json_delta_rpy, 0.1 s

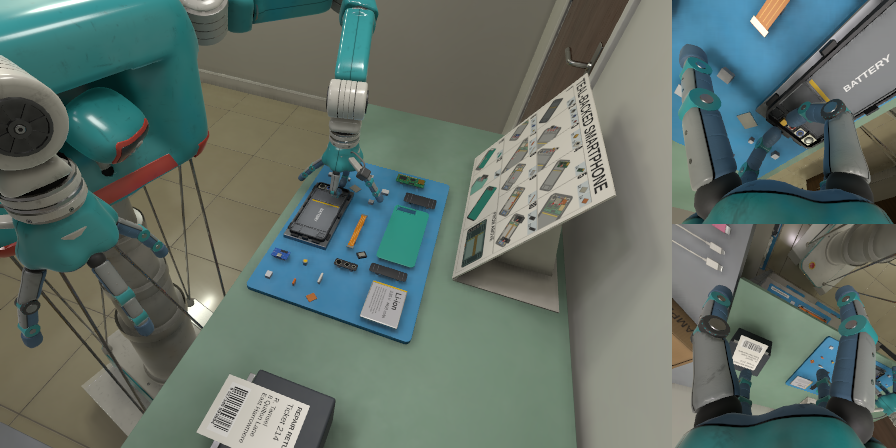R 356 -150 223, 0 0 -100, 0 100 0, 126, tips 0 -73 123, 72 0 123, 0 72 123, -72 0 123. L 332 348 28, 1 -1 -100, 28 -96 1, 13, tips 0 13 111, 90 0 114, 0 -14 111, -90 0 113. Camera 692 -221 592, -38 60 -70, 81 59 6

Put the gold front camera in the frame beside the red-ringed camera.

{"left": {"position": {"x": 1.3, "y": -4.0, "z": 3.6}, "rotation": {"roll": -2.4, "pitch": -0.2, "yaw": 0.0}, "grip": 0.11, "index": {"index_x": 1.0, "index_y": 0.0, "index_z": -1.0}}}
